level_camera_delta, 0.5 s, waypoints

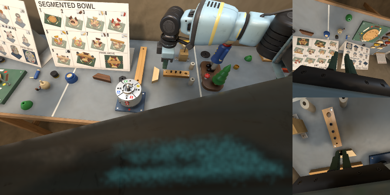R 89 458 446, 0 100 1, -9 1 -100, 9. L -476 225 243, -14 82 56, -98 -19 4, 21. Base. Head -15 60. Camera 541, 0 87 50, 100 0 0

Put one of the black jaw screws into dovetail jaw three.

R384441415499500500492 L500501500500500500500 B500500500
